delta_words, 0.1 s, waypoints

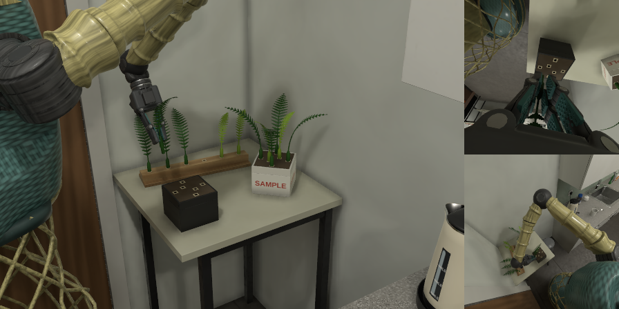R -234 647 1462, 30 84 -44, 89 -9 44, 11. Base. Camera 893, -1 44 90, 100 3 0

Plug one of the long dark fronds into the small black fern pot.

R left 1 down 3 near 5 cw 13 tipleft 1 close 11
